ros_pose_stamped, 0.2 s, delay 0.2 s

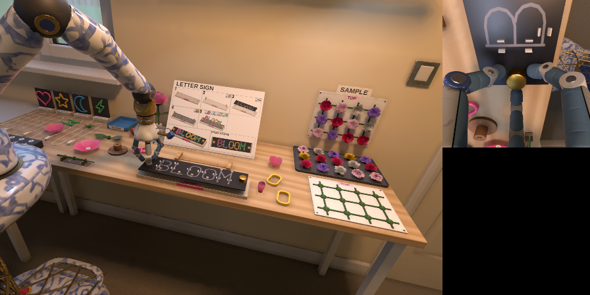R 356 -321 56, 0 0 -100, -86 51 0, 33, tips 0 -24 146, 21 12 146, -21 13 147. Base. Camera -346 -711 550, 86 15 -48, 21 -97 8
pose: {position: {x: 0.3561, y: -0.3211, z: 0.0562}, orientation: {x: 0.497, y: -0.868, z: 0.000, w: 0.002}}
gripper: {position: 0.0329}
thumb: {thumb_x: 0.0000, thumb_y: -0.0242, thumb_z: 0.1461}
index: {index_x: 0.0214, index_y: 0.0121, index_z: 0.1463}
middle: {middle_x: -0.0210, middle_y: 0.0127, middle_z: 0.1469}
base: {forward: 0.0000, left: 0.0000, turn_left: 0.000}

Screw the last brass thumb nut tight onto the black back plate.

pose: {position: {x: 0.3558, y: -0.3214, z: 0.0562}, orientation: {x: 0.494, y: -0.869, z: 0.000, w: 0.002}}
gripper: {position: 0.0232}
thumb: {thumb_x: 0.0000, thumb_y: -0.0202, thumb_z: 0.1471}
index: {index_x: 0.0174, index_y: 0.0101, index_z: 0.1473}
middle: {middle_x: -0.0160, middle_y: 0.0097, middle_z: 0.1469}
base: {forward: 0.0000, left: 0.0001, turn_left: 0.000}
